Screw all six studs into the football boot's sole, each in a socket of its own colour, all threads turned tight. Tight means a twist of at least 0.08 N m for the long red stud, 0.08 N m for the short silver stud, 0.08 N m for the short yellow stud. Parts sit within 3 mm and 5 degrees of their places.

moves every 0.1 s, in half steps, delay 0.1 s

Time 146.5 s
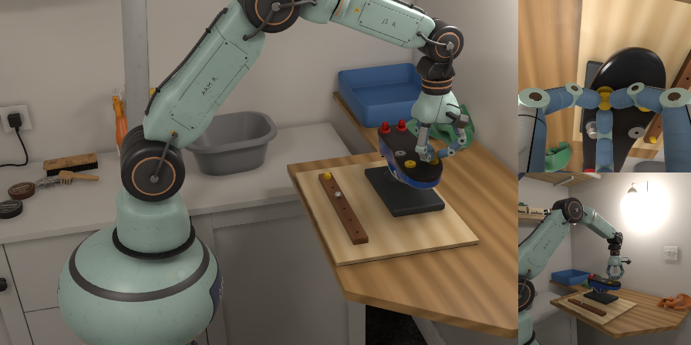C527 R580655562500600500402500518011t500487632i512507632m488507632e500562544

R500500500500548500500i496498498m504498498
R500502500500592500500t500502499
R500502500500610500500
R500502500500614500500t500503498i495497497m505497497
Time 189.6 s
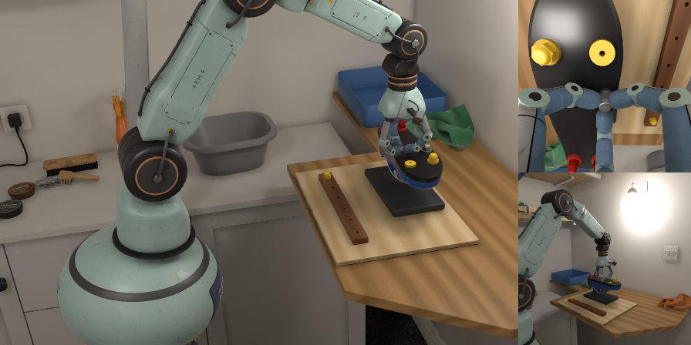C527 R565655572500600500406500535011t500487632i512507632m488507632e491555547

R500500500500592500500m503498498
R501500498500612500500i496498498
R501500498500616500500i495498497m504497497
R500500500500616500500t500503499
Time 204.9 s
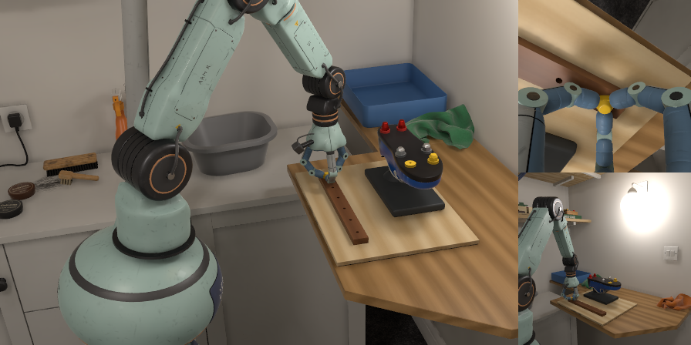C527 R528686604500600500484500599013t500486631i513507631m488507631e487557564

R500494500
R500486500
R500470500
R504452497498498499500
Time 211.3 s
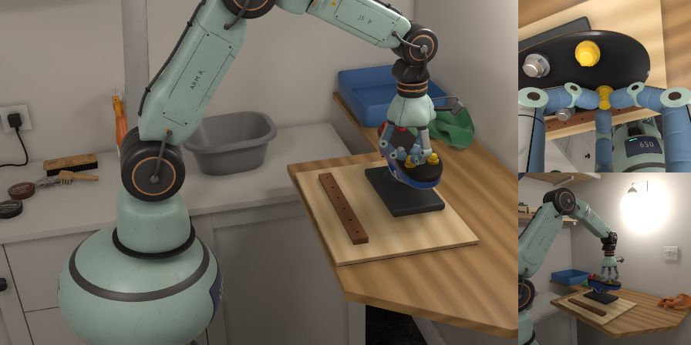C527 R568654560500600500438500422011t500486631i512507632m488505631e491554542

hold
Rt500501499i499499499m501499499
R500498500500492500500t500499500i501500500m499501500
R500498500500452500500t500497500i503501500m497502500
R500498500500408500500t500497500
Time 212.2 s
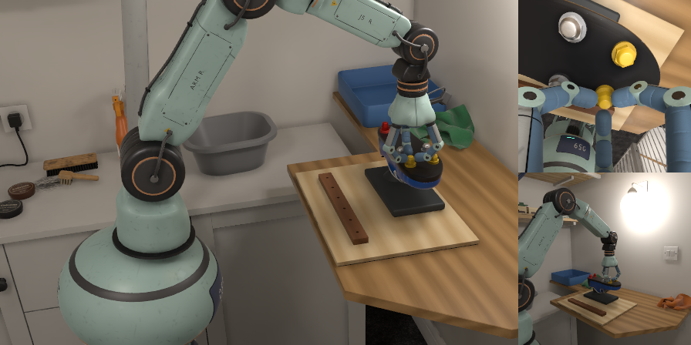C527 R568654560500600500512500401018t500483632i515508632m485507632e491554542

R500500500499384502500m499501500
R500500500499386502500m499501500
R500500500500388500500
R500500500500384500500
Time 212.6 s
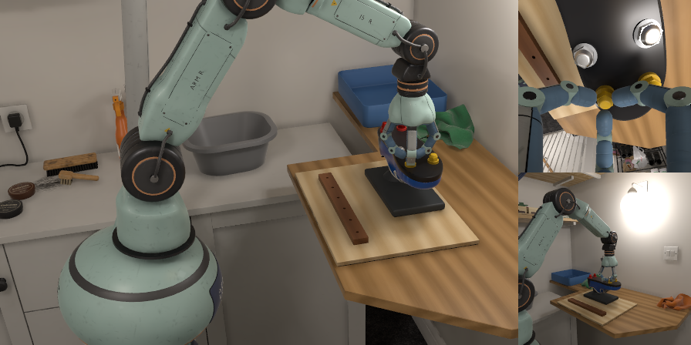C527 R568654560500600500577500437019t500482633i515508633m485509632e491554542

R500500500500384500500
R500500500499386502500
R500500500499386502500
R500500500500382500500
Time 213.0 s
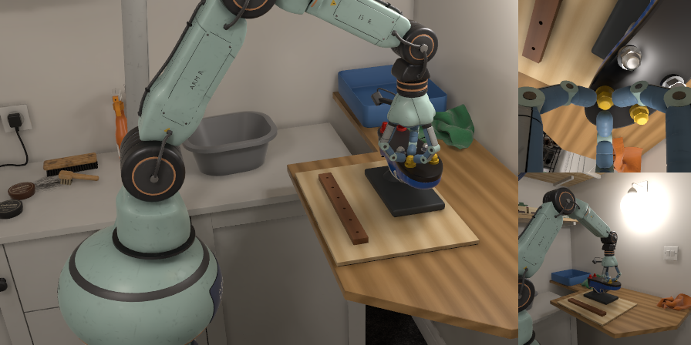C527 R568654560500600500596500528020t500482633i515508633m484509632e491554542

R500500500500386500500
R500500500499386502500
R500500500499386502500
R500500500500386500500
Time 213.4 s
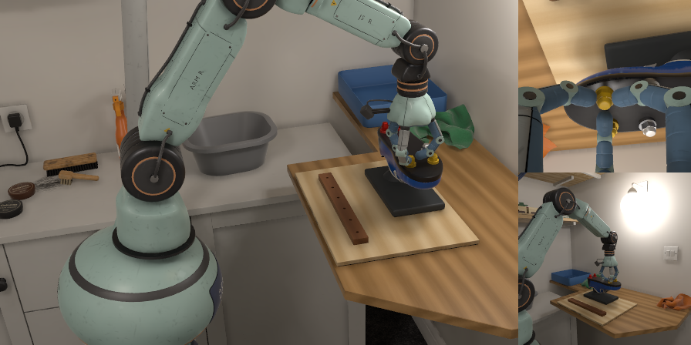C527 R568654560500600500548500587020t500482633i515508633m484509632e491554542

R500500500500384500500
R500500500500386500500
R500500500500384500500
R500500500498382499500
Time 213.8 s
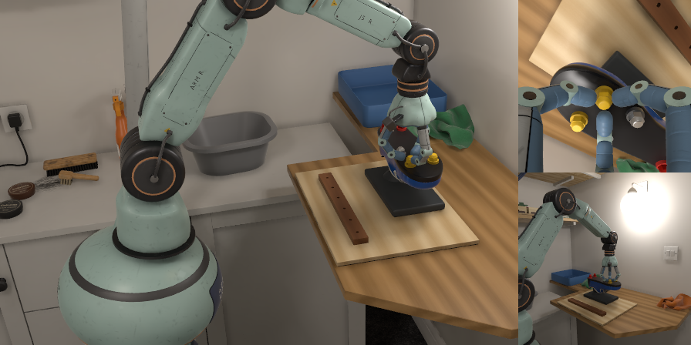C527 R568654560500600500455500589020t500482633i515508633m484509632e491554542

R500502500498386499500
R500504500500392500500t500505500i496498500m504498500
R500504500500430500500
R500502500500470500500t500505500i495498500m504498500
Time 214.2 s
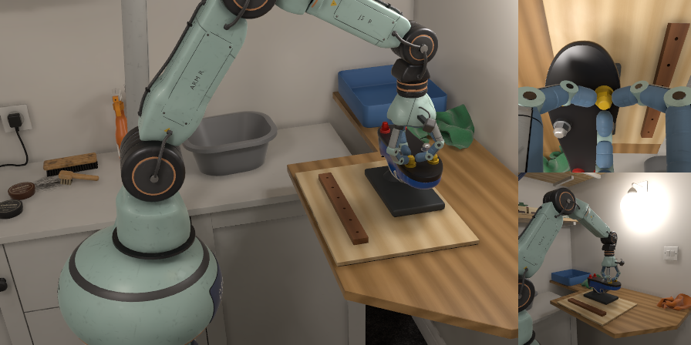C527 R568654560500600500406500533020t500482633i515508633m484509632e491554542

R500500500500492500500t500499500i495498500m504497500
R500500500500498500500t500500499i499500500m500499500
Rt500502498i497498497m503498498
Rt500505498i496497496m504498497
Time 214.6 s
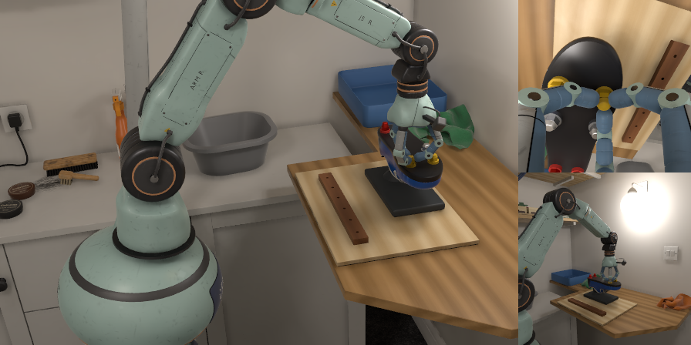C527 R568655559500600500401500511012t500485633i511507634m487507633e491554542

R500500500500508500500t500504498
R499500502500550500500m504498497
R499502502500592500500
R500502500500612500500
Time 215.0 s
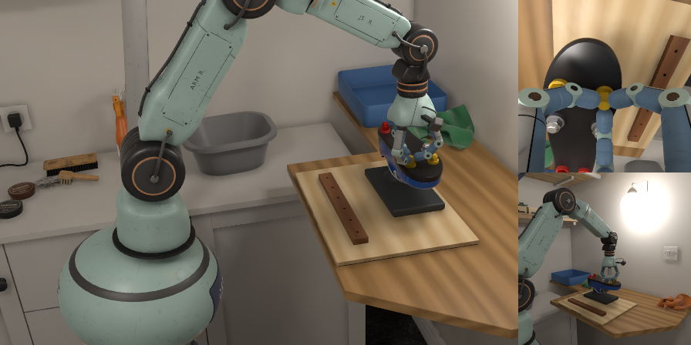C527 R568654560500600500403500526011t500486632i512506632m488507632e491554542

R500502500500614500500
R500502500500616500500
R500502500501614498500
R500502500501614498500
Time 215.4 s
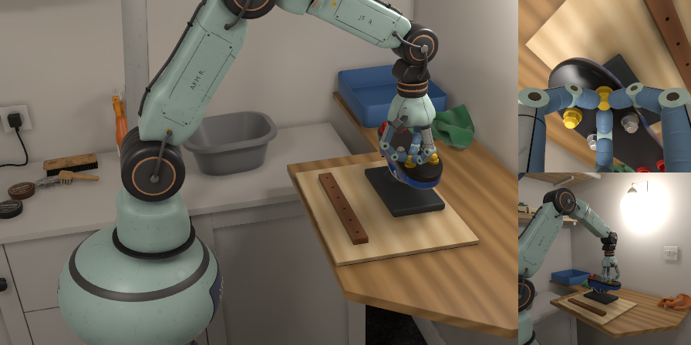C527 R568654560500600499457500590011t500486632i511506632m488507632e491554542

R500502500502614501500
R500502500502618501500
R500502500500614500500
R498502499500616500500
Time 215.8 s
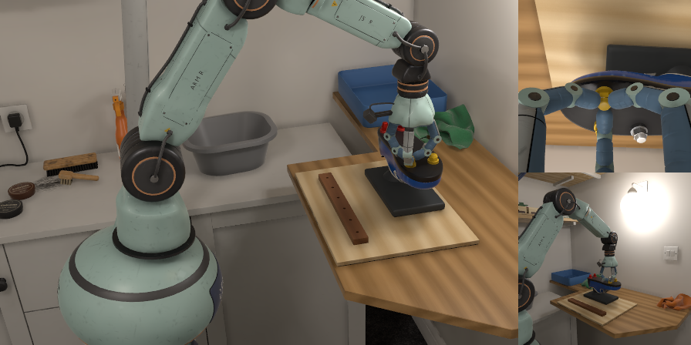C527 R568655560500600500541500591011t500486632i511506632m488507632e491554542

R498502499500616500500
R498502499500616500500
R500502500501614498500
R498502499501616498500
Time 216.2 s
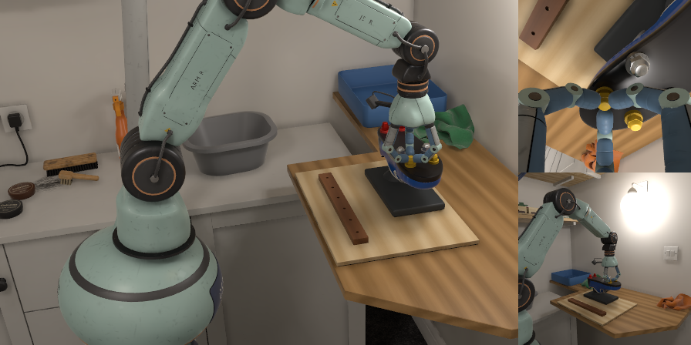C527 R568655560500600500596500528011t500487632i511507632m488507632e491554542

R498502499500614500500
R498502499500614500500t500502499i495496497m504496497
R498502499500616500500
R498502499501614498500
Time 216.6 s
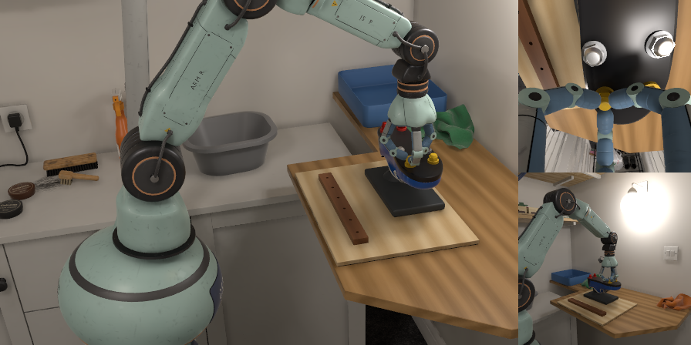C527 R568655560500600500582500443011t500487632i512507632m488507632e491554542

R498502499501616498500
R498502499500616500500
R498502499500616500500
R497502501500616500500
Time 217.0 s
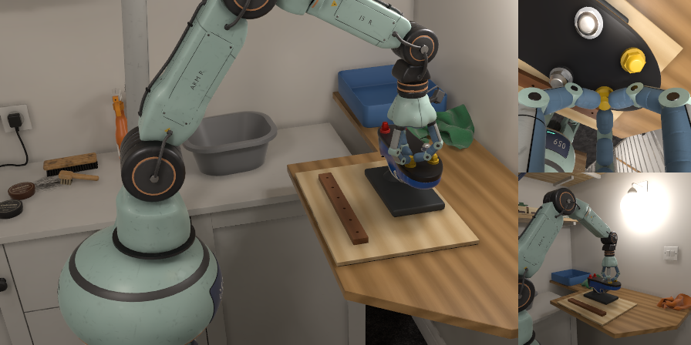C527 R568655559500600500510500401011t500486632i512506632m488507632e491554542

R497502501501610498500i496497497m504498497
R499500502500570500500t500501500i498499499m501499499
R499498502500530500500t500499500i501501500m499501500
Rt500497500i503502500m497502500
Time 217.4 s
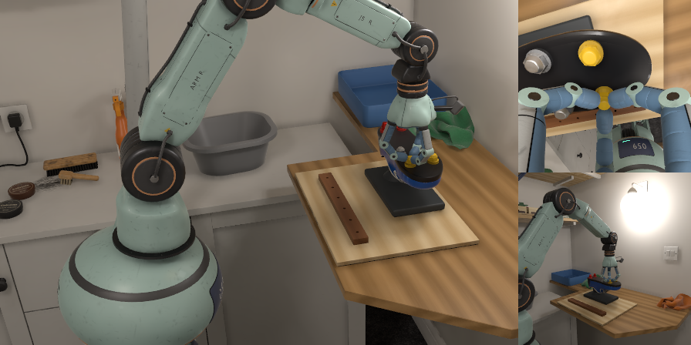C527 R568655559500600500441500420011t500486632i512506632m488507632e491554542

Rt500496500
R500500500500500500500
Ri502501500m498501500
R500500500500492500500
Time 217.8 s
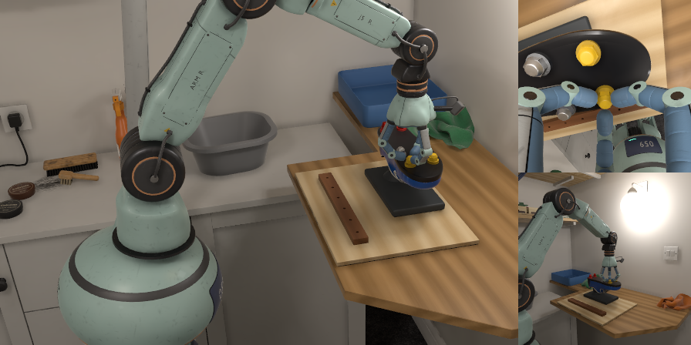C527 R568654560500600500438500422017t500483632i514508632m486508632e491554542

R500500500500452500500i501501500
R500500500500408500500m499500501
R500500500500390500500
R500500500499386502500
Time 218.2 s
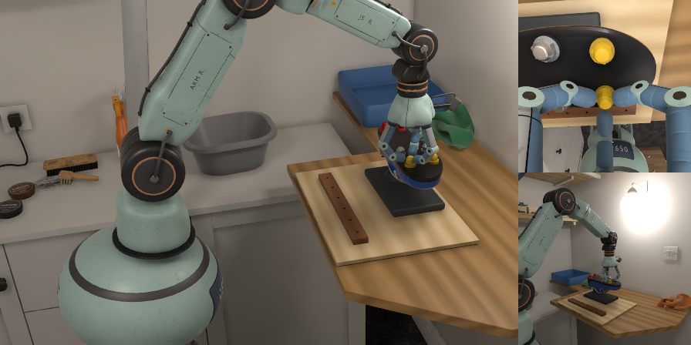C527 R568654560500600500470500405020t500482632i516509633m485509632e491554542

R500500500499386502500
R500500500500386500500
R501500498500384500500
R501500498500384500500
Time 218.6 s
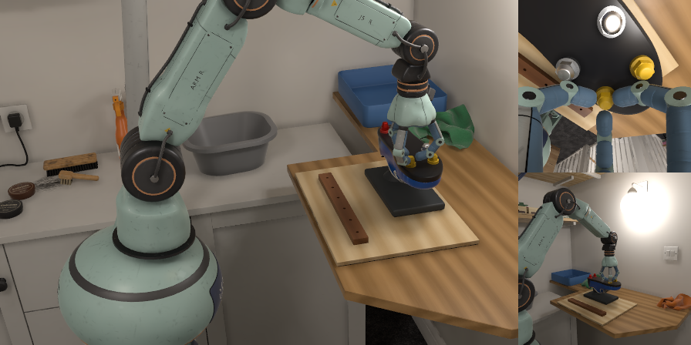C527 R568654560500600500552500415020t500482632i516509633m484509633e491554542

R500500500499382502500
R500500500499384502500
R500500500500386500500
R500500500500386500500
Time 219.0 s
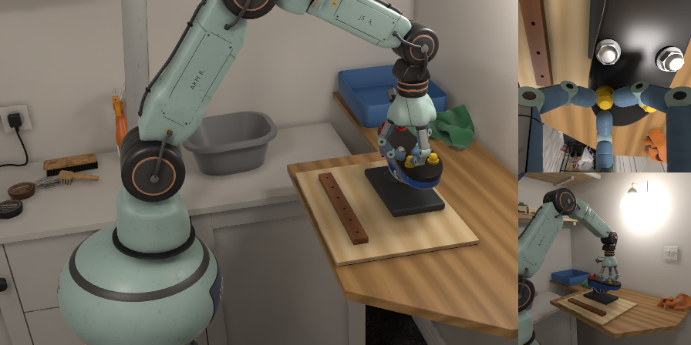C527 R568654560500600500599500486020t500482632i516509633m484509633e491554542

R500500500500384500500
R500502500499382502500
R500500500499384502500
R500500500500386500500
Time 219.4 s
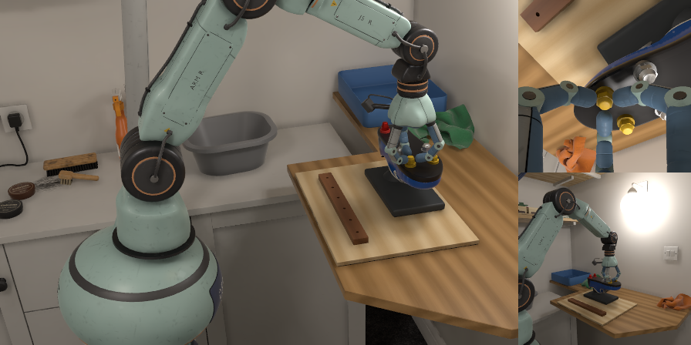C527 R568654560500600500581500559020t500482632i516509633m484509633e491554542

R500500500500386500500
R500500500500386500500
R500500500500384500500
R500500500498384499500
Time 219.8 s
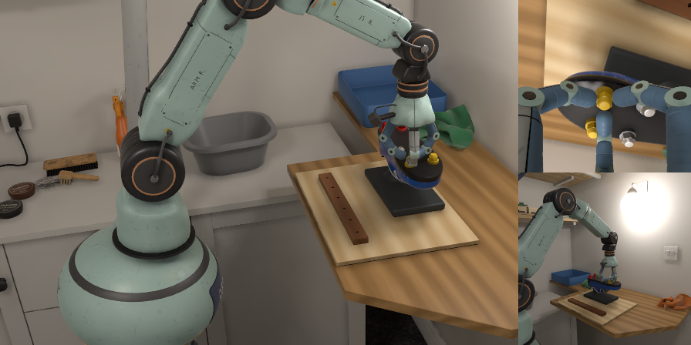C527 R568654560500600500496500600020t500482632i516509633m484509633e491554542

R500500500498384499500
R499500502499384502500
R500502500499386502500
R500504500500394500500t500505501i496498500m505498500
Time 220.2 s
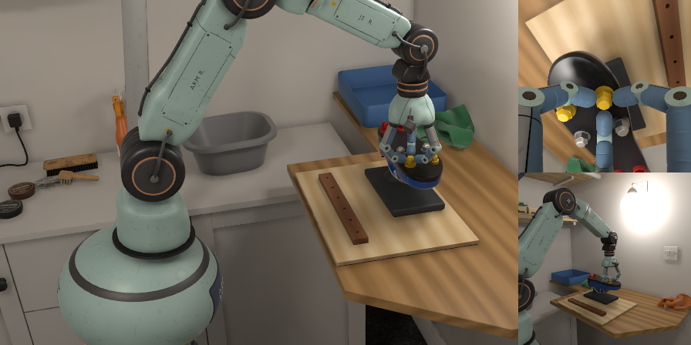C527 R568654560500600500428500569020t500482632i516509633m484509633e491554542

R500502500500430500500
R500500500500470500500i496498500m505498500
R500500500500492500500t500499500i496497500m505497500
Rt500501499i499499499m501499499
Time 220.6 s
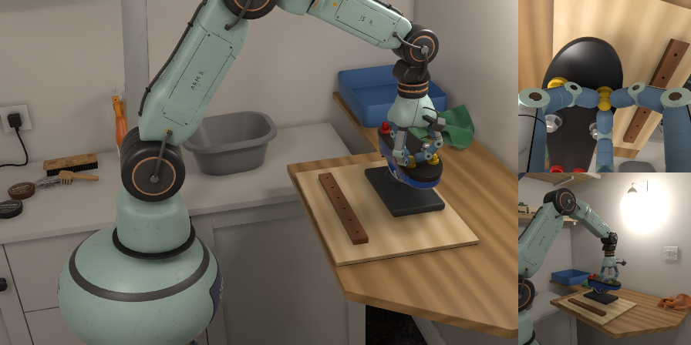C527 R568655560500600500401500511013t500486633i513507633m488507633e491554542

Rt500503497i497498497m504498496
R500502500t500506497i495497496m505497495
Rt500504498i496498497m504498497
hold
R500500500500526500500
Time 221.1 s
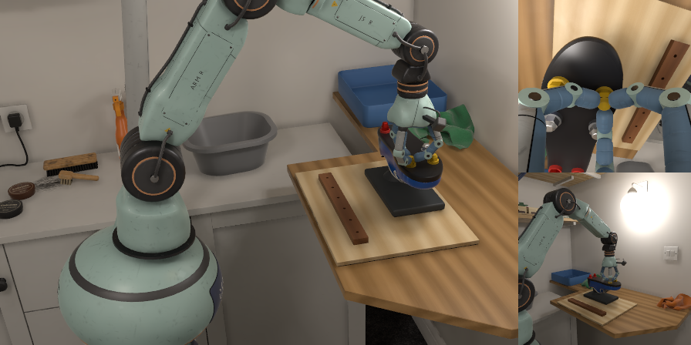C527 R568655560500600500401500511011t500486632i512507632m489507632e491554542

R500500500500572500500
R500500500501604498500
R500500500501614498500
R498500499500614500500
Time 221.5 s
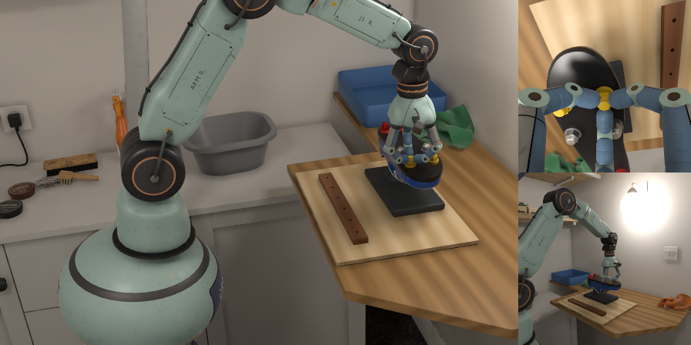C527 R568655560500600500422500563011t500486633i512507632m489507632e491554542

R498502499500616500500
R500502500500618500500
R500502500502616501500
R500502500503616499500
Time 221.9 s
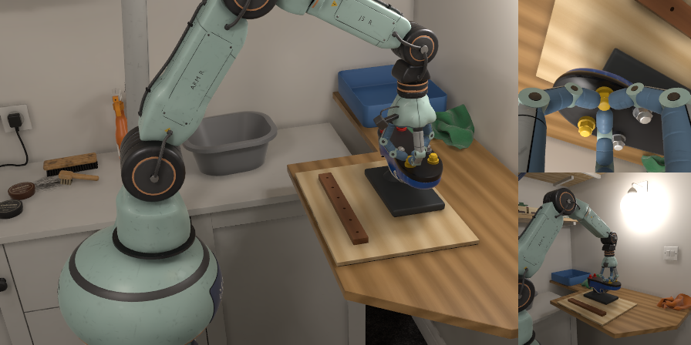C527 R568655560500600500498500600011t500486632i511507632m488507632e491554542

R498502499500616500500
R498502499500614500500
R500502500500616500500
R500502500500614500500
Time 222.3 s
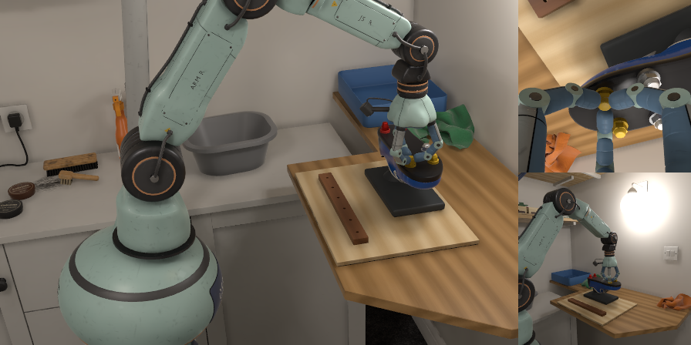C527 R568655560500600500569500573011t500487632i511507632m488507632e491554542

R500502500500616500500
R498502499501616498500
R498502499501616498500
R500502500500616500500i497497498m504496497
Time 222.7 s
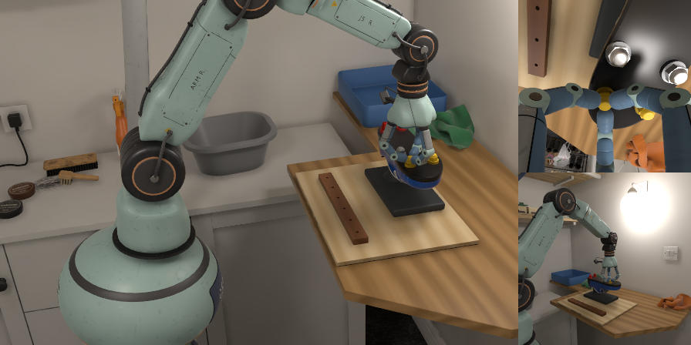C527 R568655560500600500599500484011t500487632i512507632m488508632e491554542

R500502500500616500500
R498502499501614498500
R498502499501614498500
R500502500500616500500
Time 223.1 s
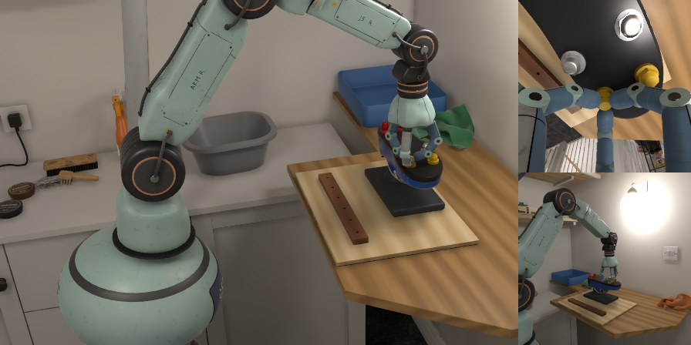C527 R568655560500600500552500414011t500487632i512507632m489507632e491554542

R500502500500618500500i495497497m505496496
R498502499501614498500
R498502499501614498500
R500500500500592500500t500502499i498498498m502498498
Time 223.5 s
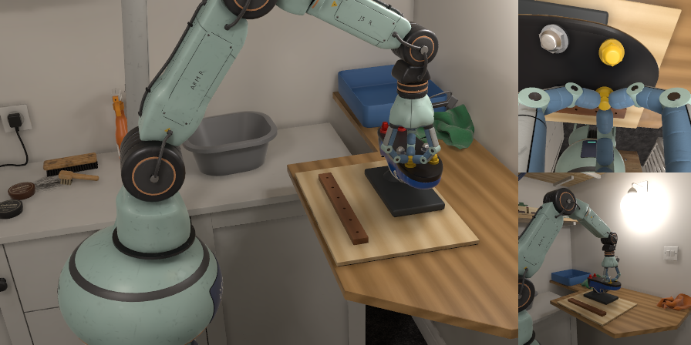C527 R568655559500600500468500405011t500486632i512507632m489507632e491554542

R500498500500552500500t500501500i500501500m500501500
R500498500500518500500t500498500i502501500m498501500
Rt500496500i503502500m497502500
hold
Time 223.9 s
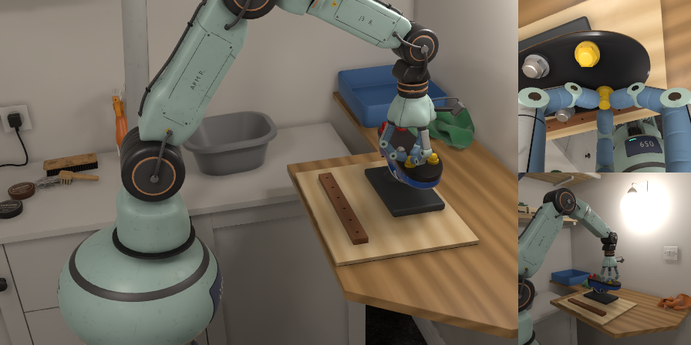C527 R568655560500600500437500422013t500485633i513507632m488507632e491554542

Rm497501500
hold
R499500502500474500500i501501500
R500500500500428500500
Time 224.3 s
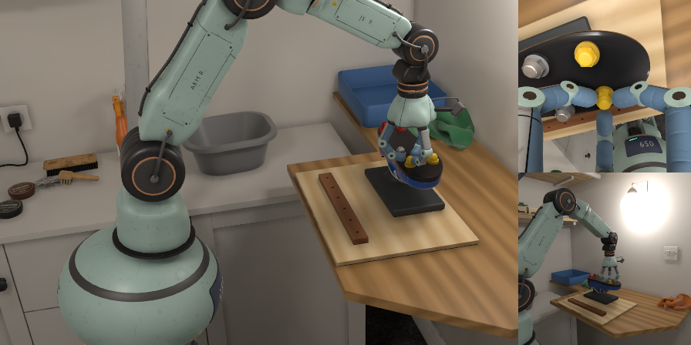C527 R568655559500600500437500422019t500482633i515508632m485509632e491554542

R500500500500394500500
R500500500500386500500
R500500500500384500500
R500500500499386502500
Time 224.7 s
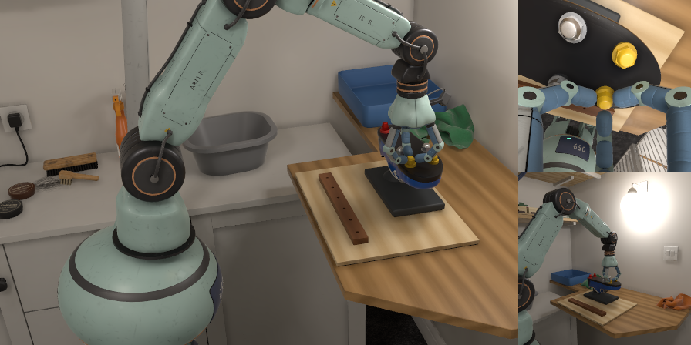C527 R568655560500600500511500401020t500482633i515509632m484509632e491554542

R500500500499384502500
R500500500500382500500
R500500500500384500500
R500500500500386500500
